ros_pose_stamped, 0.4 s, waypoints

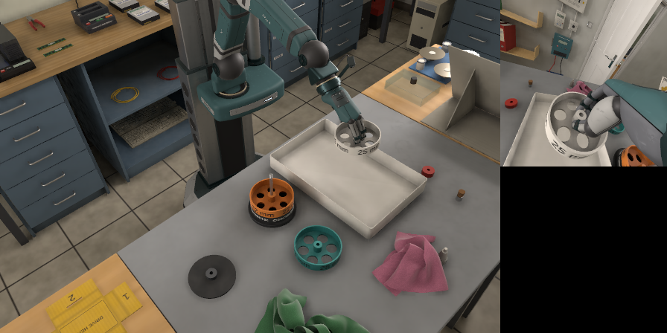R 685 69 177, 20 28 -94, 95 -29 12, 14, tips 15 30 124, 21 60 125, 4 58 125. Base. Camera 1303 -552 930, -63 31 -71, 49 87 -7
pose: {position: {x: 0.6845, y: 0.0690, z: 0.1771}, orientation: {x: -0.784, y: -0.596, z: -0.167, w: 0.048}}
gripper: {position: 0.0138}
thumb: {thumb_x: 0.0150, thumb_y: 0.0305, thumb_z: 0.1241}
index: {index_x: 0.0211, index_y: 0.0601, index_z: 0.1250}
middle: {middle_x: 0.0040, middle_y: 0.0584, middle_z: 0.1249}
base: {forward: 0.0000, left: 0.0000, turn_left: 0.000}

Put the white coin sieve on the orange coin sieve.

pose: {position: {x: 0.6972, y: -0.0955, z: 0.1751}, orientation: {x: -0.853, y: -0.493, z: -0.172, w: 0.023}}
gripper: {position: 0.0002}
thumb: {thumb_x: 0.0161, thumb_y: 0.0438, thumb_z: 0.1203}
index: {index_x: 0.0208, index_y: 0.0520, index_z: 0.1219}
middle: {middle_x: 0.0047, middle_y: 0.0543, middle_z: 0.1233}
